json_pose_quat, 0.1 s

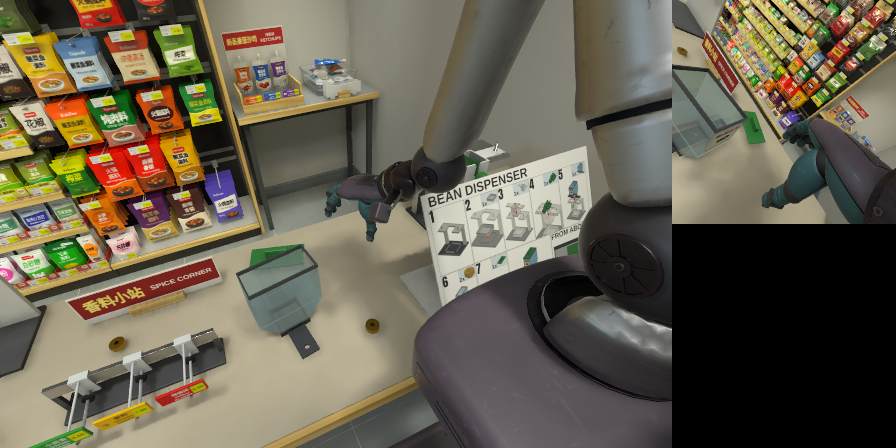R 454 105 1011, 24 8 -97, 83 50 24, 86, tips 15 -4 125, 21 97 126, 4 97 125, -12 98 122, -28 98 106. Base. Camera -7 296 1419, 73 -26 -63, -38 -92 -6
{"arm": {"position": [0.454, 0.105, 1.011], "rotation": [0.086, 0.491, 0.862, 0.093], "gripper": 0.086, "thumb": [0.015, -0.004, 0.125], "index": [0.021, 0.097, 0.126], "middle": [0.004, 0.097, 0.125], "ring": [-0.012, 0.098, 0.122], "little": [-0.028, 0.098, 0.106]}, "base": [0.000, 0.000, 0.000]}

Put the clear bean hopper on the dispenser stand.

{"arm": {"position": [0.435, 0.182, 1.021], "rotation": [0.044, 0.566, 0.816, 0.109], "thumb": [0.015, -0.004, 0.124], "middle": [0.004, 0.098, 0.125]}}
